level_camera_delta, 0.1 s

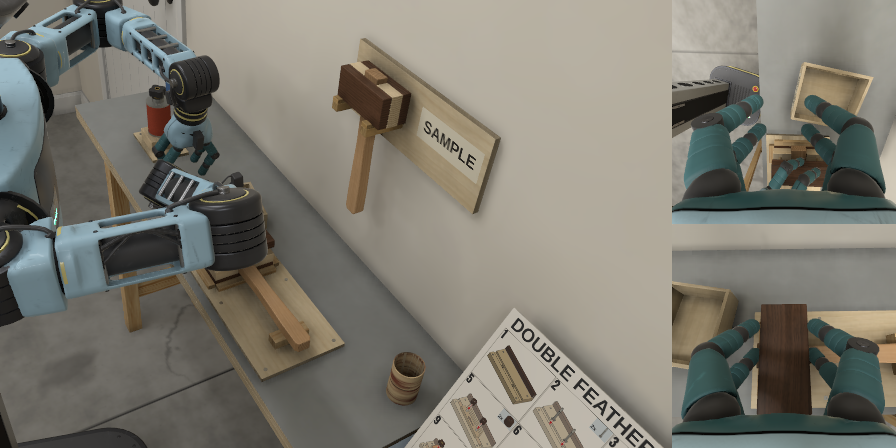R -82 860 987, 57 74 36, 54 0 -84, 49, tips 19 -33 131, 19 32 131, -19 34 131, -19 -34 131. L -211 793 1099, -13 98 16, 83 2 56, 42, tips 19 29 131, 19 -29 131, -19 -29 131, -19 29 131. Base. Camera 954, 7 63 77, 99 -11 0

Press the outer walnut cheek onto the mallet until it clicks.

R500500501501499500501t500501500i500501500m500478495r500521496 L500500500500500500500i500500500m500500500r500500500 B500500500
